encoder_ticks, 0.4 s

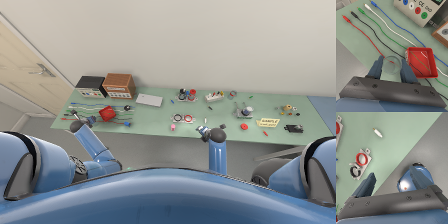R joints 3 -24 133 0 -89 -137, 357 -228 102, 35 -1 -94, -68 -69 -25, 94. L joints 48 5 93 13 -59 161, 469 578 71, 57 34 -75, 52 -86 0, 47. Torso joints 803. Base. Camera 97 1 832, 51 1 -86, 2 -100 0
2080,1776,3566,2053,1036,493,94,2589,2108,3109,2193,1375,3879,47,803,0,0,2048

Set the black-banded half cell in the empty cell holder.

2082,1776,3566,2053,1036,492,94,2584,2106,3191,2183,1298,3897,37,803,0,0,2048
